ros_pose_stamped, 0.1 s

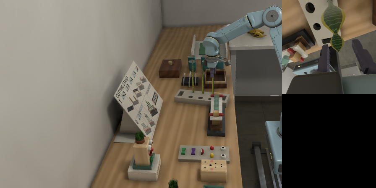R 449 -289 164, 1 -1 -100, -22 -97 1, 43. Camera 439 1421 959, 22 -86 -46, -98 -19 -11
pose: {position: {x: 0.4493, y: -0.2895, z: 0.1639}, orientation: {x: 0.994, y: -0.112, z: 0.003, w: 0.003}}
gripper: {position: 0.0430}

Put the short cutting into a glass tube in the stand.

pose: {position: {x: 0.4494, y: -0.2909, z: 0.1499}, orientation: {x: 0.994, y: -0.109, z: 0.004, w: 0.004}}
